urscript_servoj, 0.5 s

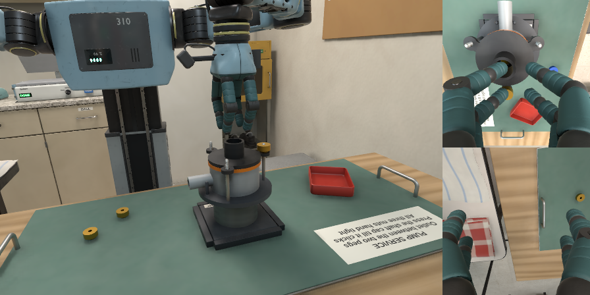R joints 112 54 -102 103 -77 93 138, 470 -234 243, 0 0 -100, 0 100 0, 112, tips 19 -66 131, 19 66 131, -19 66 131, -19 -66 131. L joints 100 56 -96 102 -84 91 -128, 482 248 196, 0 0 -100, -99 -11 0, 20, tips 19 18 131, 19 -18 131, -19 -18 131, -19 18 131. Torso joints 744. Base. Camera 966 146 322, -93 15 -33, 17 98 -4
servoj([1.9476, 0.9384, -1.7821, 1.7929, -1.3359, 1.6153, 2.4070]) # right
rq_move(0) # right
set_thumb([0.019, -0.066, 0.131]) # right
set_index([0.019, 0.066, 0.131]) # right
set_middle([-0.019, 0.066, 0.131]) # right
set_ring([-0.019, -0.066, 0.131]) # right
servoj([1.7455, 0.9709, -1.6773, 1.7741, -1.4663, 1.5824, -2.2366]) # left
rq_move(210) # left
set_thumb([0.019, 0.018, 0.131]) # left
set_index([0.019, -0.018, 0.131]) # left
set_middle([-0.019, -0.018, 0.131]) # left
set_ring([-0.019, 0.018, 0.131]) # left
set_torso([0.744])
set_base([0.000, 0.000, 0.0000])

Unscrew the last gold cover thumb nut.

servoj([1.9463, 0.9383, -1.7832, 1.7935, -1.3375, 1.6138, 2.4074]) # right
servoj([1.7344, 1.0492, -1.6989, 1.6999, -1.4944, 1.5714, -2.8581]) # left
rq_move(209) # left
set_torso([0.745])
set_base([0.000, 0.000, 0.0003])
